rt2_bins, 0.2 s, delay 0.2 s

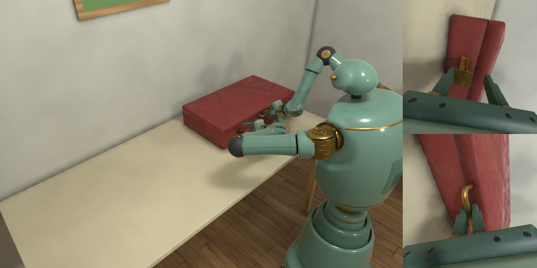R 579 -69 119, 85 -1 -53, 53 0 85, 10. L 547 133 115, 91 0 -41, 41 -1 91, 59. Base. Camera -330 1157 1037, 63 -52 -57, -65 -76 -4

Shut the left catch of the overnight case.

0 128 128 128 128 128 128 238 130 128 131 128 128 128 119 128 128 128
